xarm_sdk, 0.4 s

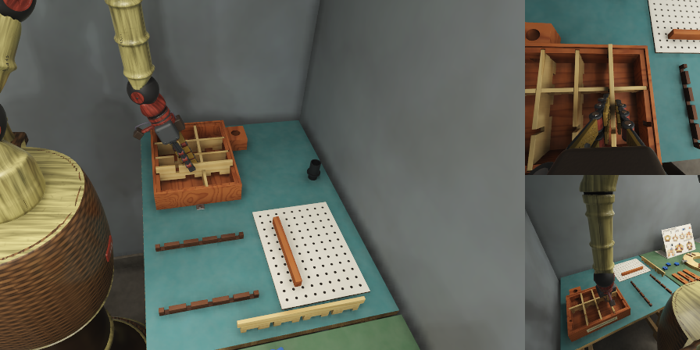R 391 318 945, 39 -6 -92, 11 -99 11, 8. Base. Camera 432 -581 1743, 15 72 -68, 99 -14 8
arm.set_servo_cartesian([391.0, 317.8, 945.5, 173.3, -22.4, 8.6])
arm.set_gripper_position(54)
base.move(0.0, 0.0, 0.0)

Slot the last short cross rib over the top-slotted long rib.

arm.set_servo_cartesian([391.2, 323.9, 941.3, 174.9, -22.5, 8.0])
arm.set_gripper_position(0)
